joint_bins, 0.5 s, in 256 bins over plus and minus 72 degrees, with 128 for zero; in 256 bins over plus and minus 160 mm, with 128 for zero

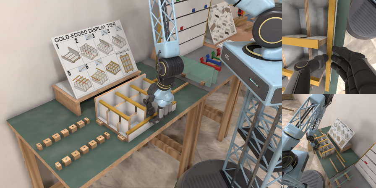R joints 32 54 26 142 -128 37 -14, 455 -90 63, 14 -19 -97, -60 77 -23, 6, tips 0 -13 172, 30 16 178, 0 16 177, -30 16 177. Torso joints 660. Base. Camera 674 797 768, -15 -82 -55, -99 16 3

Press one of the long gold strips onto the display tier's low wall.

128 128 128 128 128 128 128 0 128 128 129 128 128 128 128 128 129 128 128 128 128 128 128 128
